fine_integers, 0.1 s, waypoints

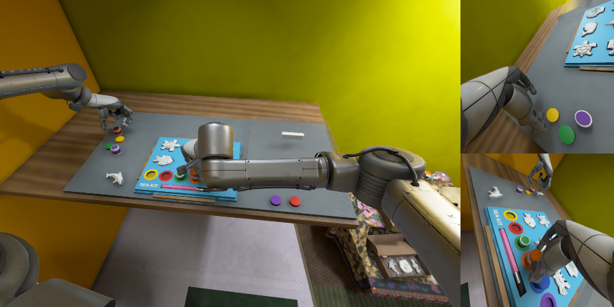R 496 241 62, 2 2 -100, 64 76 2, 16, tips 16 28 122, 18 71 123, 7 49 68, -11 47 60. L 624 598 68, -1 -1 -100, -86 50 0, 27, tips 15 -20 122, 17 -80 124, 6 -47 80, -11 -43 71. Base. Head 15 46. Camera 115 25 574, 68 18 -71, 26 -96 1
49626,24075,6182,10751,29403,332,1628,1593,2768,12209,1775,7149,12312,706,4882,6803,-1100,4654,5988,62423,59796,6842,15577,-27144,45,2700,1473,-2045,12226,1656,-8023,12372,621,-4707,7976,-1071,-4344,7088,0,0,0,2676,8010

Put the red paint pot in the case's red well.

49636,24074,6194,10688,29436,317,81,1581,3145,12105,1852,6651,12164,708,4891,6805,-1095,4571,6035,63814,63619,5762,17886,-25826,-12,2731,1490,-2065,12229,1671,-7925,12366,669,-4748,7952,-1073,-4400,7028,1,-2,0,2627,8017
